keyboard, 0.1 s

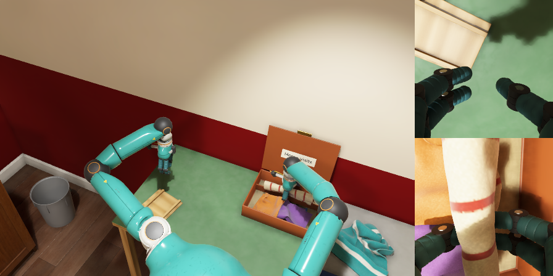R 361 1274 1068, 10 97 22, 43 -25 87, 6, tips 0 -14 129, 12 8 131, -12 9 130. L -166 1161 1111, 1 100 1, 27 -1 96, 25, tips 0 21 145, 12 -20 146, -12 -21 146. Base. Camera 1336, 0 66 75, 100 0 0

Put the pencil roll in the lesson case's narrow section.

R> d3 w5 x6
